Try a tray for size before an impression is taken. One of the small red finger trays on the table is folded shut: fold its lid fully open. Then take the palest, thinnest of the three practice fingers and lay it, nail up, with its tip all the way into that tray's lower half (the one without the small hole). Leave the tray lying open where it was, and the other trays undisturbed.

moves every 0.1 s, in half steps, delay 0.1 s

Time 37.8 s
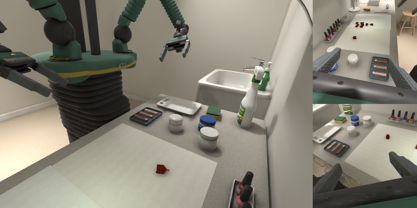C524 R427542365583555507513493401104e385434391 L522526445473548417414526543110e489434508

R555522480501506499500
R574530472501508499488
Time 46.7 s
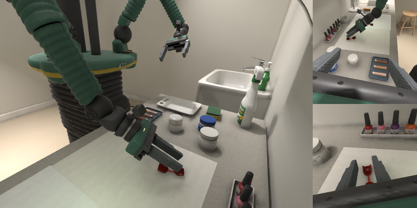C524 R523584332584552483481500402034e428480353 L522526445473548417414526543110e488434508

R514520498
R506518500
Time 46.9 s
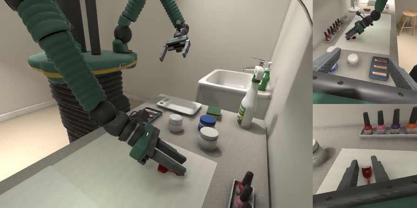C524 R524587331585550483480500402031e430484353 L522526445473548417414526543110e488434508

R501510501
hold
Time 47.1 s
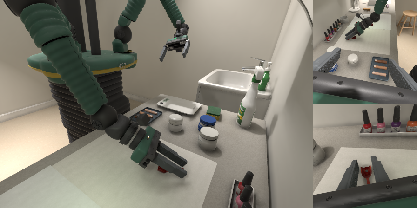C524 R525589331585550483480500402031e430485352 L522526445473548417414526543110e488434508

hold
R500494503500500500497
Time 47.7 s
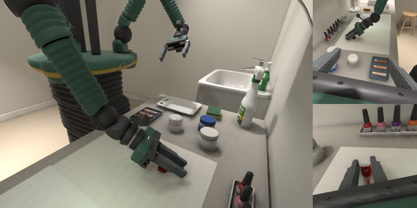C524 R525588331585550483480500402024e430485353 L522526445473548417414526543110e489434508

R500496503499500499497
hold
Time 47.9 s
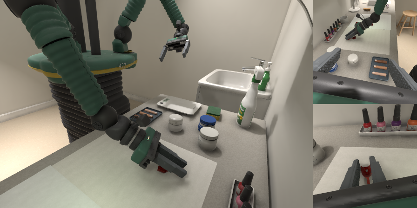C524 R525588331585550482480500402021e431485352 L522526445473548417414526543110e489434508

hold
R499496501500500503500
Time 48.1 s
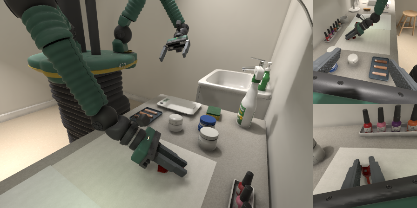C524 R525588332585550482480500402021e431486352 L522526445473548417414526543110e489434508

R501498501502500511500
R503500500506500522500
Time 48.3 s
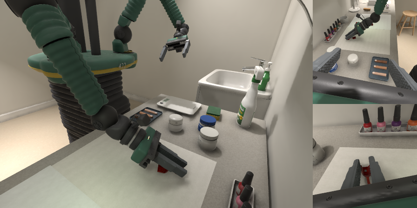C524 R525589331583553483480500402021e431484353 L522526445473548417414526543110e489434508

R504502502506500527500
R503502500504500529500
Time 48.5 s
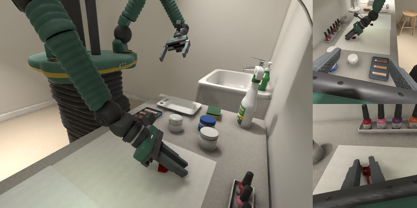C524 R526589331578561484480500402021e434481355 L522526445473548417414526543110e488434508

R503502500506500527500
R503502500506500527500
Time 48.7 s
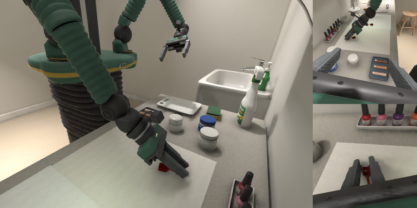C524 R526590331571569485480500402021e435478357 L522526446473548417414526543110e488434508

R500500500503500519500
hold
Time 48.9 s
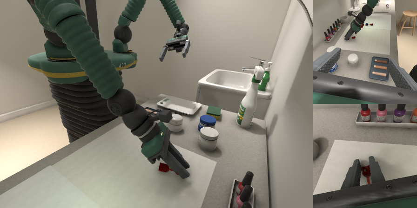C524 R526590331566574487480500402021e436478357 L522526445473548417414526543110e488434508

hold
hold
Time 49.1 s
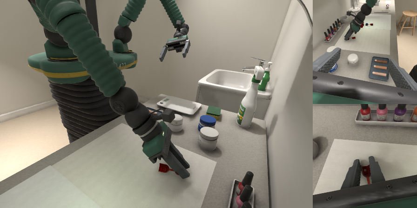C524 R526590331565575487480500402021e436478357 L522526445473548417414526543110e488434508

hold
R499496501500500500512
hold
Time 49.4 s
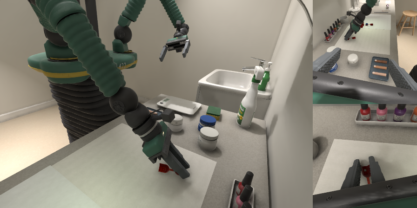C524 R526590331565575487480500402021e436478357 L522526445473548417414526543110e488434508

hold
hold
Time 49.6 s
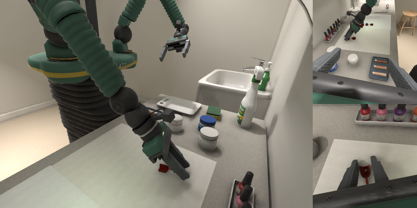C524 R526590331565575487480500402033e436478357 L522526445473548417414526543110e488434508

hold
hold
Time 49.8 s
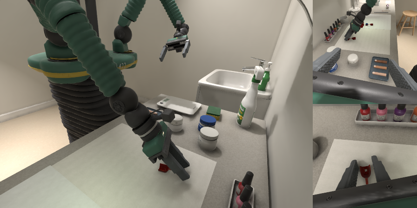C524 R526590331565575487480500402033e436478357 L522526445473548417414526543110e488434508

R498482504501500507500
R495466507503500516503
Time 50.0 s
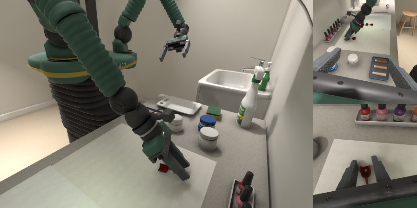C524 R526590331565575487480500402033e436477357 L522526445473548417414526543110e488434508

R491452514504500523500
R486444523506500527500
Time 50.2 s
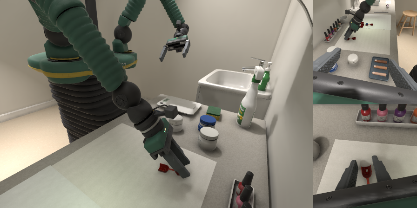C524 R526586332559580488480500402036e434473358 L522526445473548417414526543110e488434508

R479444548507500529500
R472450576506502524503
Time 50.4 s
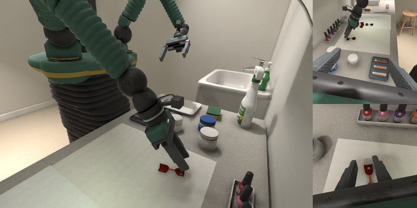C524 R524580335551585489480500402036e434468361 L522526445473548417414526543110e489434508

R466460594503504519500
R466470600504506513500
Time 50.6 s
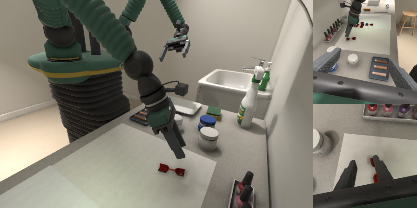C524 R521576343544589490479500402039e436459367 L522526445473548417414526543110e489434508

R466478603502506509500
R468484596502506509500
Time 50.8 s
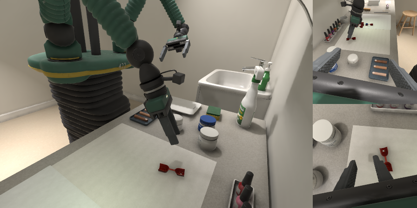C524 R517573354540591490476500403039e438452375 L522526446473548417414526543110e489434508

R479490561
R490496525e492500494
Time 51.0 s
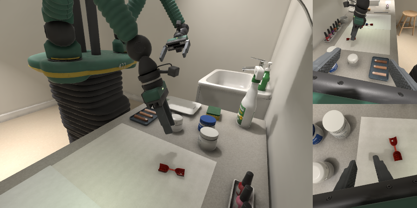C524 R514571363538592490474500403039e440448381 L522526446473548417414526543110e489434508

Re478516463
Re473522455
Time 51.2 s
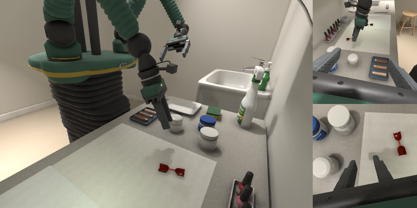C524 R514571364537592490474499403039e437449378 L522526446473548417414526543110e489434508

Re472528453
Re469534450
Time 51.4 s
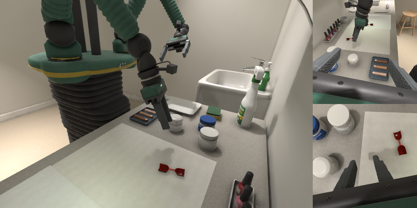C524 R514571364537592490474500403039e434451373 L522526446473548417414526543110e489434508

R493496519500500500503e476522467
R480492558503502503500e498490507
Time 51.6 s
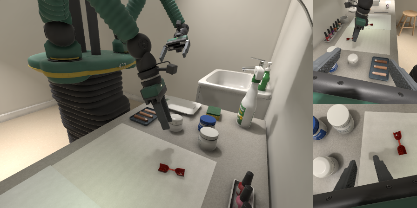C524 R514571364537592490474500403039e431454369 L522526446473548417414526543110e488434508

R471490590501506504500e517464543
R469492603499510501500e526458560
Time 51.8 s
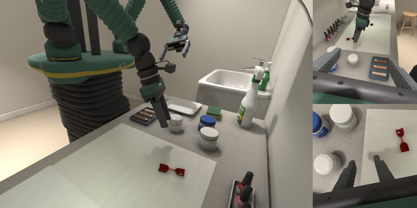C524 R511571372536593490473500404042e433450374 L522526445473548417414526543110e489434508

R466496603497512497500e525466555
R466498600499514496500
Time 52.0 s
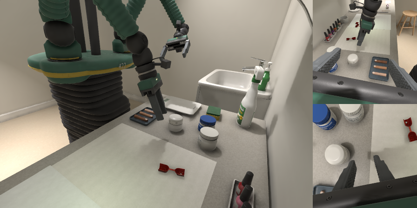C524 R508570383536593488469499405042e436446380 L522526446473548417414526543110e489434508

R467502599499514493500
R469506597499514493500
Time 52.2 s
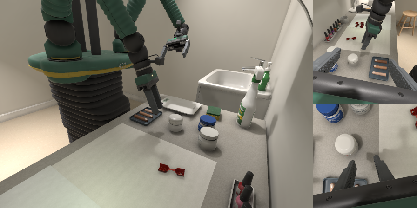C524 R504570393537592485465499407042e438445383 L522526446473548417414526543110e489434508

R469510597499516493500
R469512597498518491500
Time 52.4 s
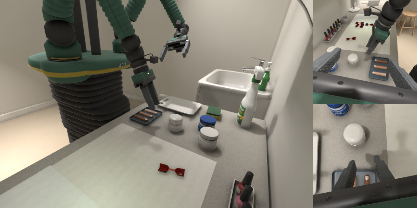C524 R501571404539591483460499408042e443447385 L522526446473548417414526543110e489434508

R472518595496516493500
R478528587498512494500
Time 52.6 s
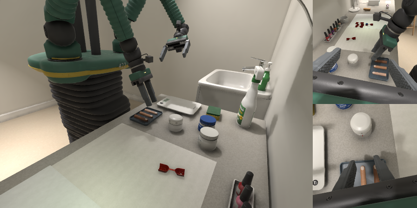C524 R498573414541589479454500411042e451451388 L522526446473548417414526543110e489434508

R485534570498510494500
R490534549498508494500
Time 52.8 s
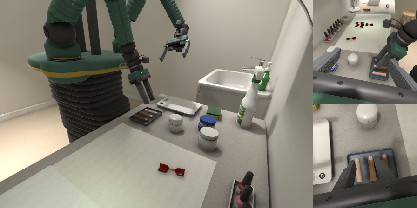C524 R496576423541588476451500413042e459457393 L522526446473548417414526543110e489434508

R494526529
R498510513499502499500
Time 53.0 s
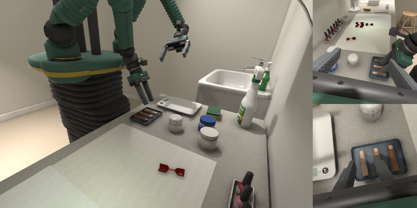C524 R496580428542587474448500414042e464462396 L522526446473548417414526543110e489434508

R499500501
hold
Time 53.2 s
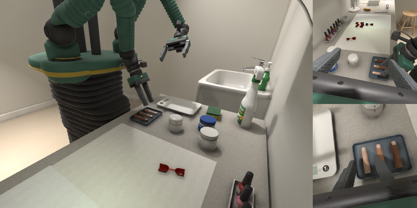C524 R496581429543586473448500415042e465462397 L522526446473548417414526543110e489434508

hold
hold
hold
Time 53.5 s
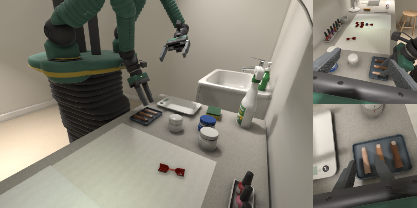C524 R496581429543587474448500415042e465462396 L522526446473548417414526543110e489434508

R497498497
hold
hold
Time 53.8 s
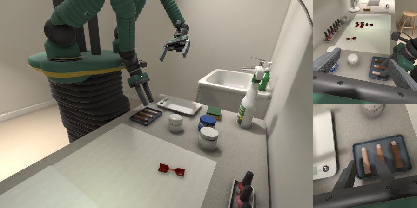C524 R496581428543587474448500415042e465462396 L522526446473548417414526543110e489434508

hold
R503510497500502500497
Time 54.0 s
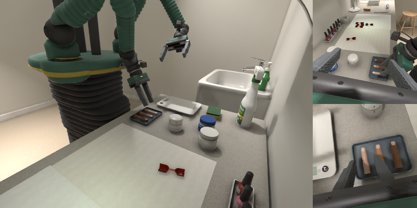C524 R496581428543587474448500415042e465462396 L522526446473548417414526543110e489434508

R507524493
R507530493500502500497
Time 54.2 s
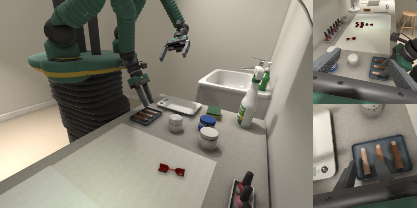C524 R497584428542587473447500415039e466465396 L522526446473548417414526543110e489434508

R504530496500502500500
R501526499501502499497
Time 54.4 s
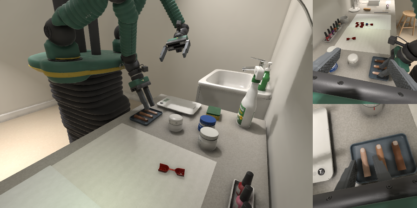C524 R498588427542587473446499416037e468468396 L522526446473548417414526543110e489434508

R499522499
R497512500500500500497
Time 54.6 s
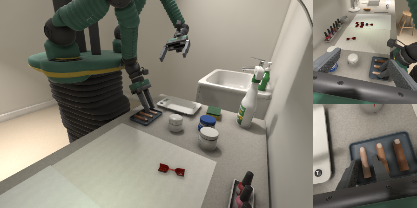C524 R498590427542587473446500416034e470471396 L522526446473548417414526543110e489434508

hold
R497498500500500500497
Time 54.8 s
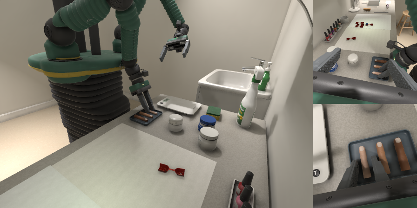C524 R498591427542587473446500416031e470472396 L522526446473548417414526543110e489434508

hold
R499496499500500500497
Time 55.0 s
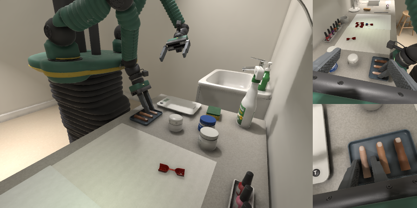C524 R498591427542587473446500416028e470472396 L522526446473548417414526543110e489434508

R499496499
R497496500500500500497
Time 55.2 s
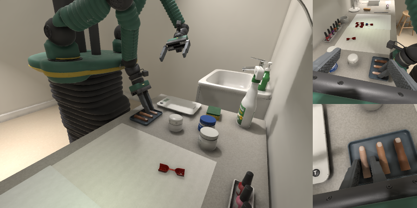C524 R498591427542587473446500416025e470471396 L522526446473548417414526543110e489434508

R497498500
R497498500500500500497
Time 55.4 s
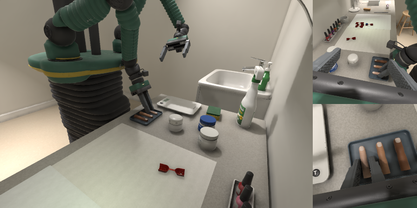C524 R498591427542587473446500416022e470471396 L522526446473548417414526543110e489434508

hold
R499498499501500499497
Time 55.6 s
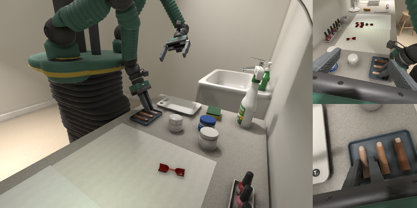C524 R498591427542587473446499416019e470471396 L522526446473548417414526543110e489434508

hold
R497498500499500499497
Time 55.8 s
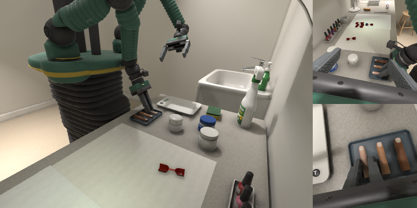C524 R498591427542587473446500416017e470471396 L522526446473548417414526543110e489434508

hold
R497498500500500500500
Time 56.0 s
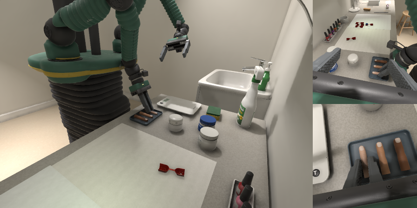C524 R498591427542586473446500416016e470472396 L522526446473548417414526543110e489434508

hold
hold
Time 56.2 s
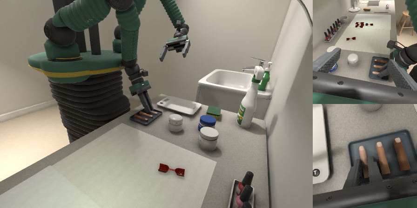C524 R498591427542587473446500416016e470472396 L522526446473548417414526543110e489434508

R499474496
R498452489
